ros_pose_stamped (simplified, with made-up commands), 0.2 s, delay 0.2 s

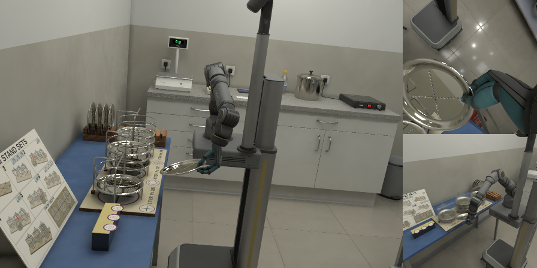R 162 492 970, 79 5 -60, -61 12 -79, 0, tips 14 35 103, 18 44 105, 4 44 105. Base. Camera 247 1860 1511, -6 -96 -29, -99 3 10
pose: {position: {x: 0.1621, y: 0.4921, z: 0.9700}, orientation: {x: -0.604, y: 0.661, z: -0.278, w: 0.347}}
gripper: {position: 0.0000}
thumb: {thumb_x: 0.0141, thumb_y: 0.0349, thumb_z: 0.1033}
index: {index_x: 0.0181, index_y: 0.0437, index_z: 0.1052}
middle: {middle_x: 0.0040, middle_y: 0.0437, middle_z: 0.1048}
base: {forward: 0.0000, left: 0.0000, turn_left: 0.000}

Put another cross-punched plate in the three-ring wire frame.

pose: {position: {x: 0.1702, y: 0.4842, z: 0.9296}, orientation: {x: -0.650, y: 0.616, z: -0.309, w: 0.321}}
gripper: {position: 0.0002}
thumb: {thumb_x: 0.0141, thumb_y: 0.0479, thumb_z: 0.0983}
index: {index_x: 0.0170, index_y: 0.0336, index_z: 0.1002}
middle: {middle_x: 0.0041, middle_y: 0.0389, middle_z: 0.1023}
